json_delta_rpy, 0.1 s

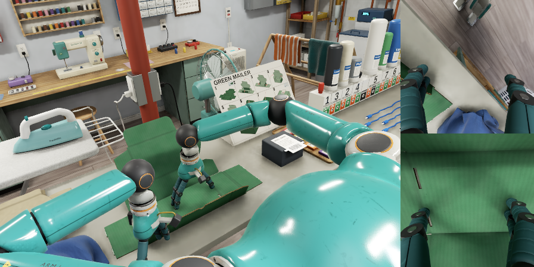R 532 -46 17, 4 0 -100, 5 100 1, 126, tips 0 -75 146, 12 74 147, -12 74 147. L 356 192 75, -8 8 -99, -68 72 11, 126, tips 0 75 145, 12 -74 146, -12 -74 147. Base. Camera -115 323 674, 73 -47 -49, -59 -80 -9

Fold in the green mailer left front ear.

{"right": {"grip": 0.93}, "left": {"position": {"x": 2.0, "y": 2.3, "z": -7.3}}}
